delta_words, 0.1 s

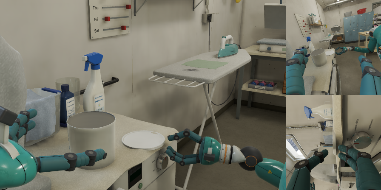R 90 443 901, -97 -7 24, -7 100 2, 25, tips 0 -22 146, 12 20 146, -12 20 146. L -136 222 483, 46 7 89, 86 22 -46, 126, tips 0 75 145, 12 -74 147, -12 -74 147. Camera 452, 0 30 96, 100 0 0

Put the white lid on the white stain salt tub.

R left 21 down 1 away 4 tipnear 1 tipleft 1 open 1t500500500i500501500m500501500 L right 0
